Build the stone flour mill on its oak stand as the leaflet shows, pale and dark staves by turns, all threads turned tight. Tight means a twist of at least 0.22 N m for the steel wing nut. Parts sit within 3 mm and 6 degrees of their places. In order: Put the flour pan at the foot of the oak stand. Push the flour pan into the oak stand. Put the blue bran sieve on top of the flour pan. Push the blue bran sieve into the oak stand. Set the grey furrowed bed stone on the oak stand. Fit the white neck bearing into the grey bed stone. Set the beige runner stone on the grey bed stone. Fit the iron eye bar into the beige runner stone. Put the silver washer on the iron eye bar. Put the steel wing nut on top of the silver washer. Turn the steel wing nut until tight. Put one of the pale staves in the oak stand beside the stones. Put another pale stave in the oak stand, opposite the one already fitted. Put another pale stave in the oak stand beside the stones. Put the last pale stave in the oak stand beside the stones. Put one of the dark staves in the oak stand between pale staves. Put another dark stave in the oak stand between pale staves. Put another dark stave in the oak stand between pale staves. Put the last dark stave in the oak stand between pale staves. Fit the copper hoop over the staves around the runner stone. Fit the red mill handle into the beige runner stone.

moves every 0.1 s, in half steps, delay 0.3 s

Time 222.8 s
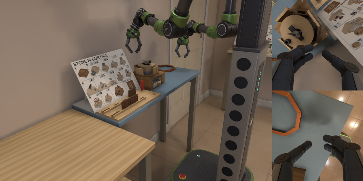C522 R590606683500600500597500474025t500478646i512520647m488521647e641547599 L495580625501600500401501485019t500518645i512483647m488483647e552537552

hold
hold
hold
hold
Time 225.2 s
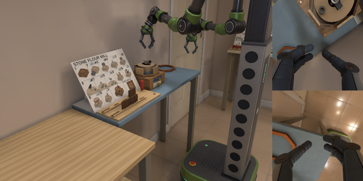C522 R614606716500600500597500474025t500478646i512520647m488521647e665547631 L520580657501600500401501485019t500518645i512483647m488483647e577537584

L482512434500470500500
L475522395500450500500
L468528368500436500500
L463532352500428500500
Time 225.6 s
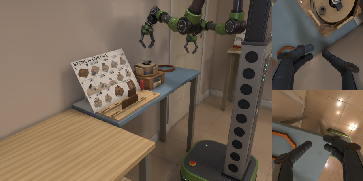C522 R614606715500600500597500474025t500478646i512520647m488521647e665547631 L519580653501600500402501479019t500518645i512483647m488483647e577537582

L460534344498424501500
L459534343498424501500
L459534343498424501500
L460534344497424500500
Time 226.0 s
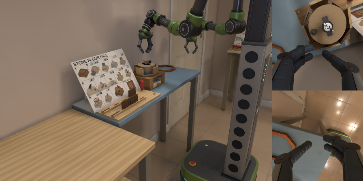C522 R614606715500600500597500474025t500478646i512520647m488521647e665547631 L513585631501600501417501444019t500518645i512483647m488483647e578541572

L460534344497424500500
L460534344497424500500
L460534344498424501500
L460534344498424501500
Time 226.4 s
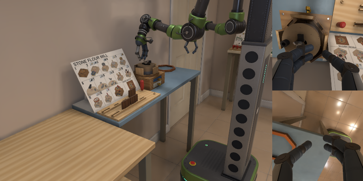C522 R614606715500600500597500474025t500478646i512520647m488521647e665547631 L506591606501600500448501415019t500518645i512483647m488483647e579543563

L460532344498424501500
L460534344498424501500
L460534344498424501500
L460534344498424501500
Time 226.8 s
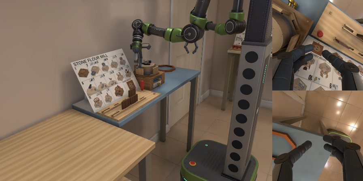C522 R614606715500600500597500474025t500478646i512520647m488521647e665547631 L499597580501600500489500401019t500518645i512483647m488483647e577544557

L460532344498424501500
L461532346499424498500
L461532346499424498500
L463534347498424501500
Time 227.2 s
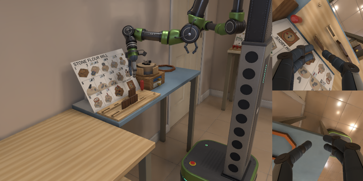C522 R614606715500600500597500474025t500478646i512520647m488521647e665547631 L493603555500600501531500405019t500518645i512483647m488483647e571543552

L464536353498428501500
L473544386498444501500
L484548426498464501500
L494538465498482501500
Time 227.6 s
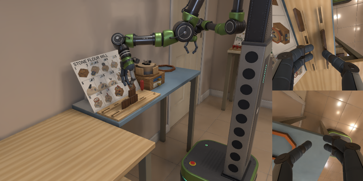C522 R614606715500600500597500474025t500478646i512520647m488521647e665547631 L486609530500600501568500427019t500518645i512483647m488483647e559539545

hold
hold
hold
hold
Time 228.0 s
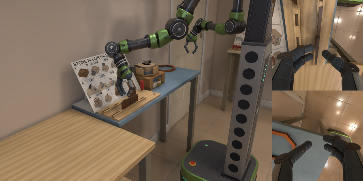C522 R614606715500600501597500474025t500478646i512520647m488521647e665547631 L484615521500600500579500439019t500518645i512483647m488483647e552535541

hold
hold
hold
L503498500
L504498502
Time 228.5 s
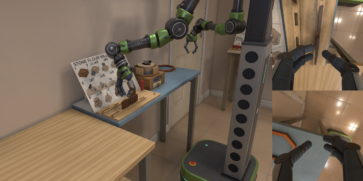C522 R614606715500600501597500474025t500478646i512520647m488521647e665547631 L484615521500600500579500439019t500518645i512483647m488483647e552535541

hold
hold
hold
L498516497
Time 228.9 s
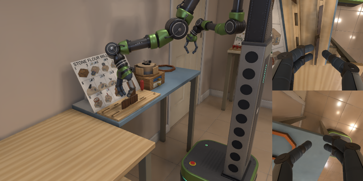C522 R614606715500600501597500474025t500478646i512520647m488521647e665547631 L484615521500600500579500439019t500518645i512483647m488483647e553535541

L497534495
L495548493
L499548496t500496500i500505500m500505500
L500532497t500495500i500506500
Lt500495500i500506500m500505500
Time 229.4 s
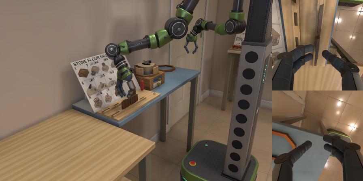C522 R614606715500600501597500474025t500478646i512520647m488521647e665547631 L483619520500600500579500439019t500518645i512483647m488483647e550534541

Lt500495500i500506500m500506500
L503498500t500495500i500506500m500506500
Lt500497500i500506500m500506500
Lt500497499i500503499m500502499
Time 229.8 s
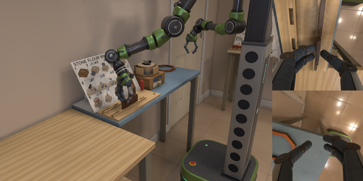C522 R614606715500600501597500474025t500478646i512520647m488521647e665547631 L483624520500600500579500439008t500513645i512488647m488488647e547532540

Lt500493497i500505497m500504497
Lt500490495i500507496m500507496
Lt500490495i500508496
L503492500t500490496i500509496m500508497
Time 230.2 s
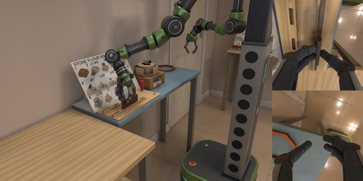C522 R614606715500600501597500474025t500478646i512520647m488521647e665547631 L483624520500600500579500439005t500512646i512491648m488490647e547532540

L503468500
L503436500501500502500
L505404504500500507500
L509384513499500516500
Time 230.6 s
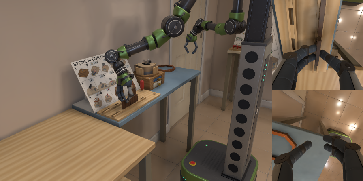C522 R614606715500600501597500474025t500478646i512520647m488521647e665547631 L483624520500600500579500439003t500511645i512491647m488490647e548533541

L517384542498494536500
L526396575499486557500
L537404604505468570500
L543406622516450574500
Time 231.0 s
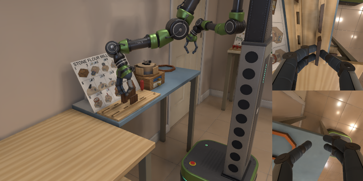C522 R614606715500600501597500474025t500478646i512520647m488521647e665547631 L483609521495600500579504439003t500511645i512491647m488490647e559539542

L542402632534430569500
L543404636555414559500
L539410637571400541500
L536420637585390516500
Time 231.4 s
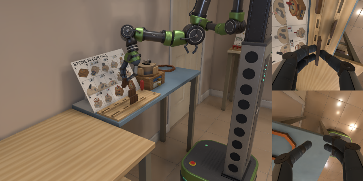C522 R614606715500600501597500474025t500478646i512520647m488521647e665547631 L487593537459591498582536455003t500511645i512491647m488490647e584546547

L535436642586388486500
L535452649580392458500
L536470661562406439500
L537484665541420427500
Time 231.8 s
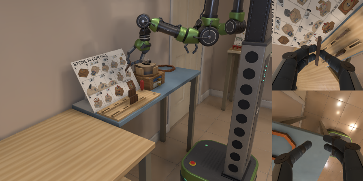C522 R614606715500600501597500474025t500478646i512520647m488521647e665547631 L492578559440580500578559520003t500511645i512491647m488490647e595547547

L536492671514436426500
L537496673492446430500
L538498674479448443500
L541500675475442461500
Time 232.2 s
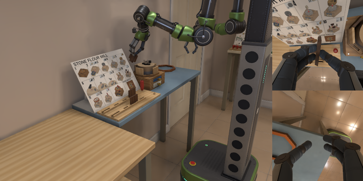C522 R614606715500600501597500474025t500478646i512520647m488521647e665547631 L498574585467594502565521573003t500511645i512491647m488490647e582545551

L543514671480432482500
L544530665486424498500
L544556655491420509500
L539578644494424512500
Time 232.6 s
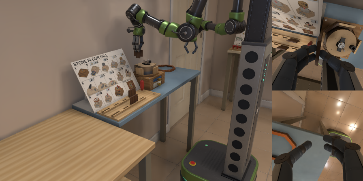C522 R614606715500600501597500474025t500478646i512520647m488521647e665547631 L504574612498599486544513589003t500511645i512491647m488490647e569541564

L531590616496438512500
L521588581499456508500
L512568545500474507500
L507540520
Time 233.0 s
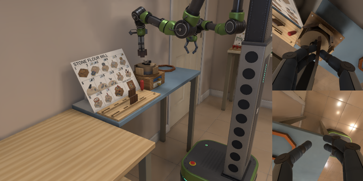C522 R614606715500600501597500474025t500478646i512520647m488521647e665547631 L511583637503598479503521598003t500511645i512491647m488490647e570539573

hold
hold
hold
hold
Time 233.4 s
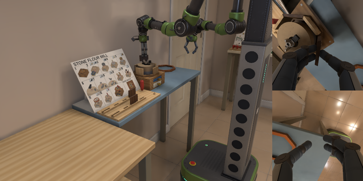C522 R614606716500600500597500474025t500478646i512520647m488521647e665547631 L513594645503598479487521597003t500511645i512491647m488490647e571538575

hold
hold
hold
L500500497
hold
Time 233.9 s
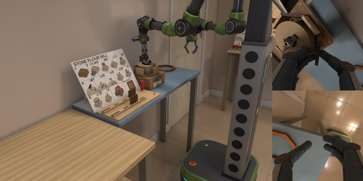C522 R614606715500600500597500474025t500478646i512520647m488521647e665547631 L513594645502598479487521597003t500511645i512491647m488490647e571538575

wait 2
L499512496502500499500
L499528491503498498500
L499540488
L501542487
L502534489
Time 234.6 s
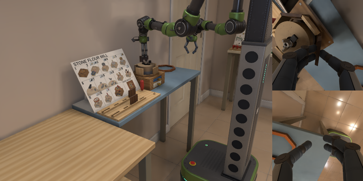C522 R614606715500600500597500474025t500478646i512520647m488521647e665547631 L512595645502598480487521597003t500511645i512491647m488490647e571539575

L501526492
L501518494
L500514497
hold
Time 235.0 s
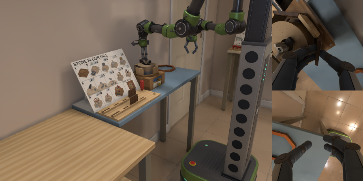C522 R614606715500600500597500474025t500478646i512520647m488521647e665547631 L512602644504598481486520597003t500511645i512491647m488490647e572539574

hold
L502500499
hold
hold
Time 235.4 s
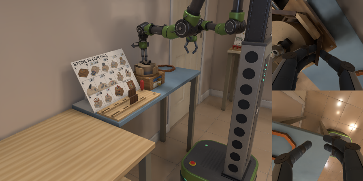C522 R614606715500600500597500474025t500478646i512520647m488521647e665547631 L512604643503598481486520597003t500511645i512491647m488490647e572539574

Lt500495498i500504498m500504498
L500498500t500499500i500501500m500501500
L501498502t500502500i500499500m500498500
L501496502t500503500i500497500m500497500
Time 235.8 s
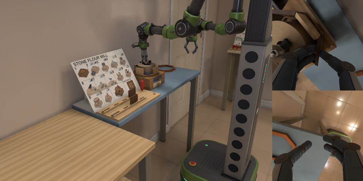C522 R614606715500600500597500474025t500478646i512520647m488521647e665547631 L512604643503598481486520597003t500511645i512491647m488490647e572539574

L502494499t500503500i500497500m500497500
L502490496
L501484492t500501500i500497500m500498500
L502476486
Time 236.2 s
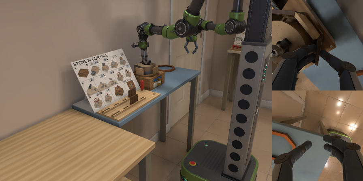C522 R614606715500600500597500474025t500478646i512520647m488521647e665547631 L512604644503598481486520597008t500514645i512488647m488488647e572539574

L502452486
L499432481500498500500t500503500i500497500m500497500
L490426451504490502500
L477438409505478504500t500503500
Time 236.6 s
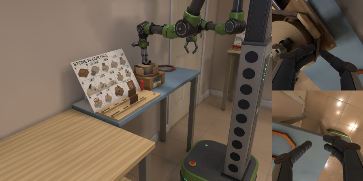C522 R614606715500600500597500474025t500478646i512520647m488521647e665547631 L513601643503598481486520597012t500515646i512485647m488486647e572539573

L466460370507468507500
L460480347507462507500
L457492339507460507500
L456498338509460506500
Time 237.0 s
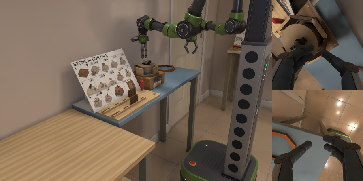C522 R614606716500600500597500474025t500478646i512520647m488521647e665547631 L510591634503599483479517596018t500518646i512483647m488483647e576542566

L455502340507460507500
L457508339507458507500
L458522341507460507500
L458538344509460506500
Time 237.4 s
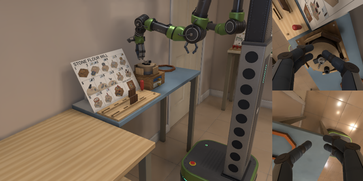C522 R614606715500600500597500474025t500478646i512520647m488521647e665547631 L503589608503599489458511590019t500519646i512483647m488483647e583545554

L459558350508462504500
L462574357507464503500
L463584365507466503500
L467590374507468503500
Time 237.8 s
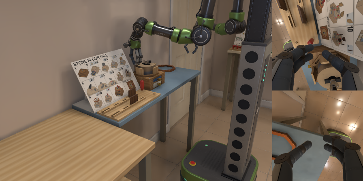C522 R614606715500600500597500474025t500478646i512520647m488521647e665547631 L496593583501600495438505579019t500519646i512483647m488483647e589546548

L475586403505474504500
L485576437
L494552470500492503500
hold
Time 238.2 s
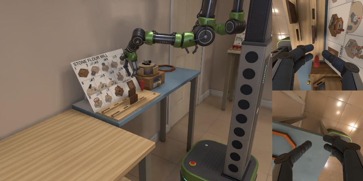C522 R614606715500600500597500474025t500478646i512520647m488521647e665547631 L490607561501600500424501565019t500519646i512483647m488483647e588546547

hold
hold
hold
hold
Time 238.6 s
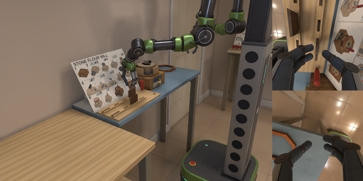C522 R614606715500600501597500474025t500478646i512520647m488521647e665547631 L488615556500600500421500561019t500519646i512483647m488483647e588546546

hold
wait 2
L503518500
L504536502
L504548502
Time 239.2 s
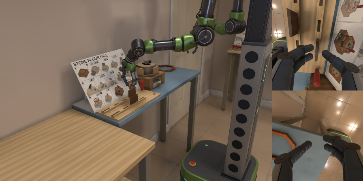C522 R614606715500600501597500474025t500478646i512520647m488521647e665547631 L488615556500600500421500561019t500519646i512483647m488483647e588546546

L503546500t500496500i500506500m500505500
L502532499t500495500m500506500
L502518499500500500500t500495500i500507500m500506500
Lt500495500i500507499m500506499
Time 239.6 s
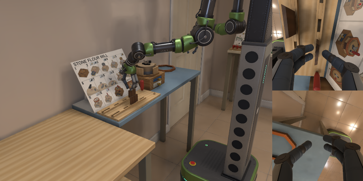C522 R614606715500600500597500474025t500478646i512520647m488521647e665547631 L489622556500600500421500561017t500518646i512484647m488484647e587546546

Lt500495500i500507499m500506499
Lt500499500i500502500m500506500
Lt500496498i500503498m500502499
Lt500492496i500506497m500504497
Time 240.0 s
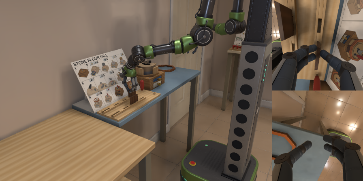C522 R614606715500600501597500474025t500478646i512520647m488521647e665547631 L489624556500600500421500561005t500513646i512491647m488490647e586546546

L502494499t500489495i500508496m500506496
L502472499m500507497
L502444499
L503412500
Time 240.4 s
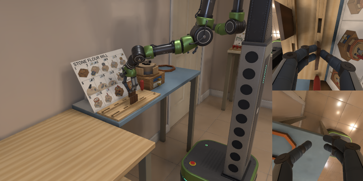C522 R614606715500600500597500474025t500478646i512520647m488521647e665547631 L489624556500600500421500561004t500512645i512491647m488491646e586546546

L507394507500504500500
L525398539502520499500
L547414572504538499500
L566434603506554501500
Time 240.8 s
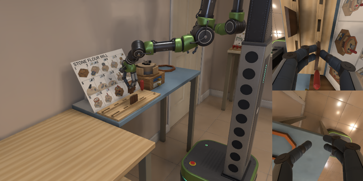C522 R614606715500600501597500474025t500478646i512520647m488521647e665547631 L489613556500600500421500561003t500511645i512491647m488491646e588546546

L575446619507562500500
L578452624508566501500
L579454625508568501500
L578454624510568503500
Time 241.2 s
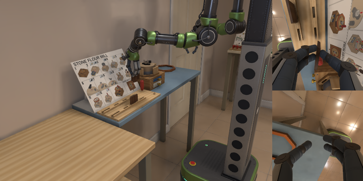C522 R614606715500600501597500474025t500478646i512520647m488521647e665547631 L497600570500600502439498579003t500511645i512491647m488491646e594547547

L575460619508564504500
L560482595507552503500
L543504568506536501500
L523514535
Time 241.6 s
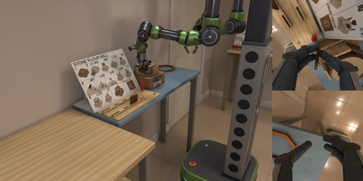C522 R614606715500600501597500474025t500478646i512520647m488521647e665547631 L509593591500600506472494596003t500511645i512491647m488490646e597547547

L512510516
hold
hold
hold
